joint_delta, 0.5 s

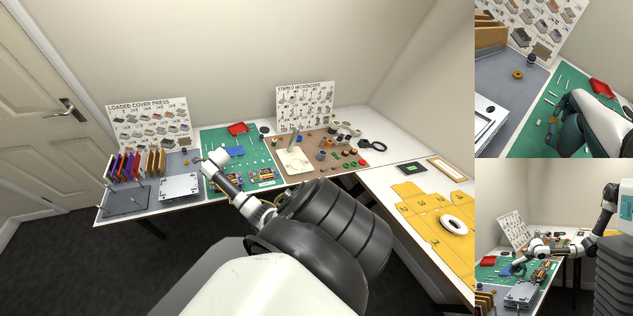R joints 10 13 86 -4 -60 38, 515 -353 814, 10 10 -99, 84 -54 3, 5, tips 17 32 106, 18 60 108, 7 44 67, -10 41 60, -22 40 54. Torso joints 405. Base. Head -47 49. Camera 50 -61 1504, 45 -48 -76, -73 -69 1

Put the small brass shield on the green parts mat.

R506488423483573508497t500502498i500496499m500500500r501499500l500500500 B500500500
